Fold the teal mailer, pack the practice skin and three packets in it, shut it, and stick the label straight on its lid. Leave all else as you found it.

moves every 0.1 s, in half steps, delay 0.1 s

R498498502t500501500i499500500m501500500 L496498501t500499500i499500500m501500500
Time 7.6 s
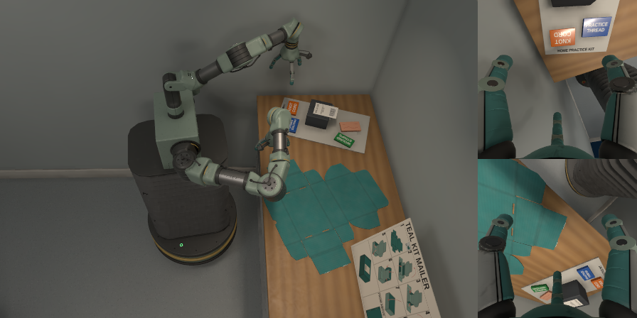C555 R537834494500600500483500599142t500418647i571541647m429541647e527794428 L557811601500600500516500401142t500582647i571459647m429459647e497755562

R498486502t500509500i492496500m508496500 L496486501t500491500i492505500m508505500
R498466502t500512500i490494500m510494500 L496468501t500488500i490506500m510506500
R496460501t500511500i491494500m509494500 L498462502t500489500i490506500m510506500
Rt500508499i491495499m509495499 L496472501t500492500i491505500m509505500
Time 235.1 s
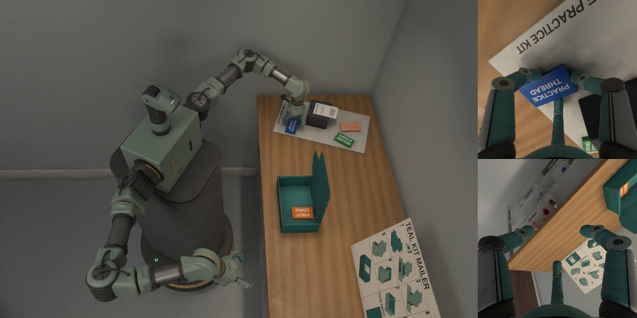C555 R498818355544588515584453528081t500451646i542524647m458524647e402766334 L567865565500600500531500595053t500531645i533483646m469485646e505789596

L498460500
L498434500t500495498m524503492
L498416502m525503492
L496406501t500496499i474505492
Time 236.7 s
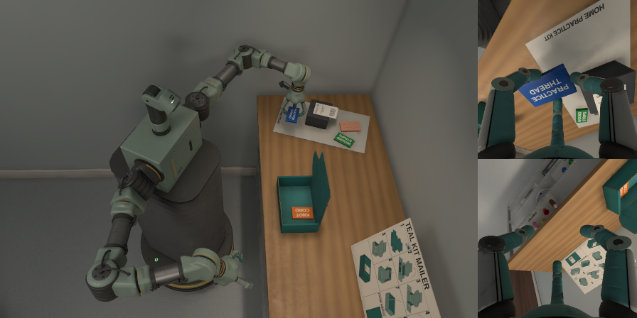C555 R498818355544588515584453528081t500451646i542524647m458524647e402766334 L563837559500600500519500598054t500531645i533482646m469483646e503786597

L474494354500420500500t500499499
L475496350500418500500
L473498352498418502500
L471498352498418502500
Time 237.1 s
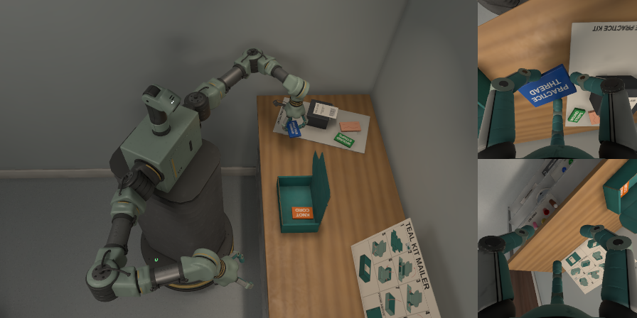C555 R498818354544588515584453528081t500451646i542524647m458524647e402766334 L560837535501600501474500597054t500531644i533481646m469483646e513785590

L473498352498418500500
L477498353500416500500
L485498352500418500500t500499500
L493500351498418500500
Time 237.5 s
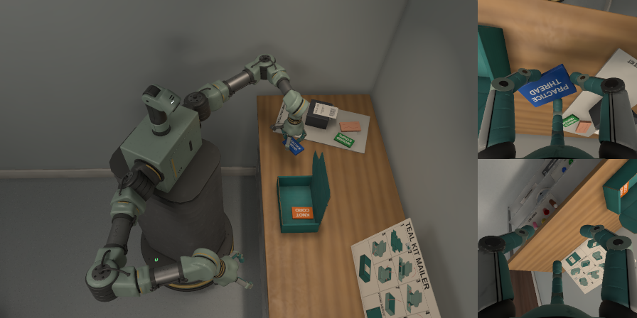C555 R498818355544588515584453528081t500451646i542524647m458524647e402766334 L556837510500600501433500574054t500531644i533481646m469483646e526782576

L501502350498420500500
L507502351498420500500
L509502354498420500500
L511506354498422500500
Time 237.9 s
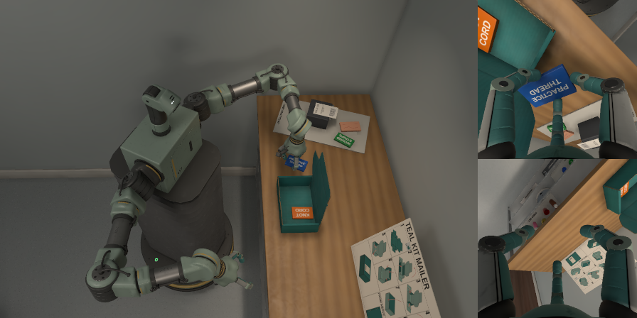C555 R498818354544588515584453528081t500451646i542524647m458524647e402766334 L557838484500600500407500536054t500531645i533481646m469483646e538778555

L512514358498430500500
L518540373498452498500
L522572396500474498500
L519608434
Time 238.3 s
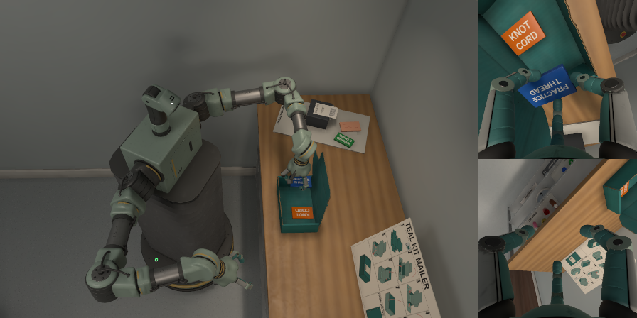C555 R498818354544588515584453528081t500451646i542524647m458524647e402766334 L559842461500600500400500500054t500531645i533481646m469483646e544775532

L511626469498498500500
L503606494
L499572504
L499544504
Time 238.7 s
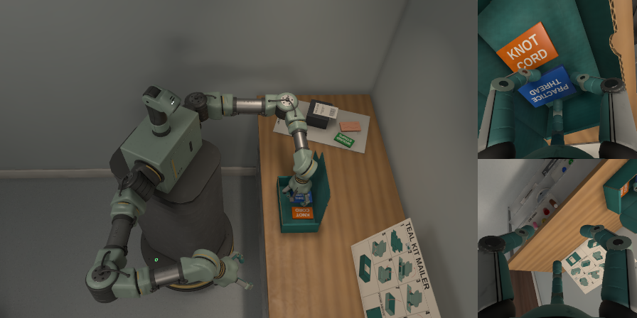C555 R498818354544588515584453528081t500451646i542524647m458524647e402766334 L561860454500600500400500498054t500531645i533481646m469483646e545787522

L497532504
L497520504
hold
hold
